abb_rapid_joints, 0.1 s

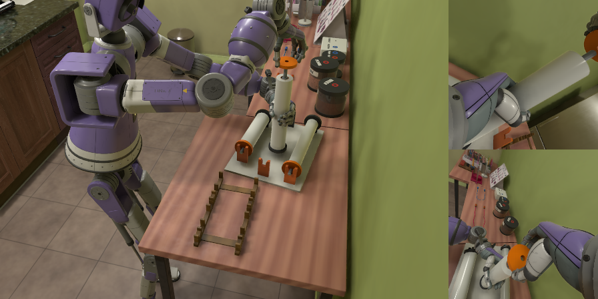R joints 99 6 -54 75 64 -88 19, 529 85 390, 1 1 -100, 74 67 1, 57, tips 15 10 124, 22 82 125, 4 81 125, -12 76 122. L joints 52 31 -43 62 142 -60 -5, 515 57 194, -39 -92 3, -92 39 2, 14, tips 15 -32 122, 21 -64 123, 4 -58 124, -12 -62 119. Torso joints 527. Base. Camera 409 -1053 954, -5 77 -64, 100 6 -1
T_ROB_R: MoveAbsJ [98.8,6.5,-54.1,75.3,64.1,-88.3,18.6], vmax, fine, tool0;
T_ROB_R: g_MoveTo 56.6;
T_ROB_R: Set_thumb [15.2,10.2,124.4];
T_ROB_R: Set_index [21.7,82.2,125.4];
T_ROB_R: Set_middle [3.9,81.4,125.0];
T_ROB_R: Set_ring [-12.4,75.6,121.8];
T_ROB_L: MoveAbsJ [51.5,30.8,-42.6,62.3,141.5,-59.9,-5.2], vmax, fine, tool0;
T_ROB_L: g_MoveTo 14.0;
T_ROB_L: Set_thumb [15.3,-31.8,122.0];
T_ROB_L: Set_index [20.9,-63.6,123.1];
T_ROB_L: Set_middle [4.2,-58.0,123.8];
T_ROB_L: Set_ring [-12.2,-62.2,118.7];
Set_torso [526.9];
Set_base [0.0,0.0,0.0];

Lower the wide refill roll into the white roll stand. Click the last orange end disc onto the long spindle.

T_ROB_R: MoveAbsJ [97.7,6.5,-54.7,76.0,63.4,-87.8,19.0], vmax, fine, tool0;
T_ROB_R: g_MoveTo 41.8;
T_ROB_R: Set_thumb [16.9,44.1,117.1];
T_ROB_R: Set_index [20.3,59.9,121.4];
T_ROB_R: Set_middle [4.6,70.4,122.9];
T_ROB_R: Set_ring [-11.8,71.5,121.0];
T_ROB_L: MoveAbsJ [51.5,30.9,-42.7,62.5,141.4,-59.8,-5.2], vmax, fine, tool0;
T_ROB_L: g_MoveTo 0.2;
T_ROB_L: Set_thumb [18.8,-50.8,115.9];
T_ROB_L: Set_index [20.3,-48.1,118.6];
T_ROB_L: Set_middle [4.2,-57.3,123.6];
T_ROB_L: Set_ring [-11.9,-60.6,117.7];
